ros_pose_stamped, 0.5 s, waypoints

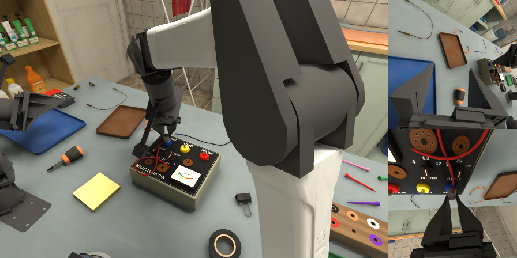R 330 31 84, 43 12 -89, -25 97 2, 16. L 300 364 120, 69 -54 -49, -32 -83 46, 75. Camera -30 -184 441, 72 28 -63, 38 -93 2
right_pose: {position: {x: 0.3301, y: 0.0309, z: 0.0842}, orientation: {x: -0.119, y: 0.966, z: 0.036, w: 0.227}}
right_gripper: {position: 0.0155}
left_pose: {position: {x: 0.2995, y: 0.3640, z: 0.1197}, orientation: {x: 0.860, y: -0.047, z: 0.417, w: 0.289}}
left_gripper: {position: 0.0750}

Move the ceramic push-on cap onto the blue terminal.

right_pose: {position: {x: 0.3304, y: 0.0307, z: 0.0823}, orientation: {x: -0.119, y: 0.966, z: 0.036, w: 0.226}}
right_gripper: {position: 0.0335}
left_pose: {position: {x: 0.2996, y: 0.3639, z: 0.1196}, orientation: {x: 0.860, y: -0.047, z: 0.417, w: 0.289}}
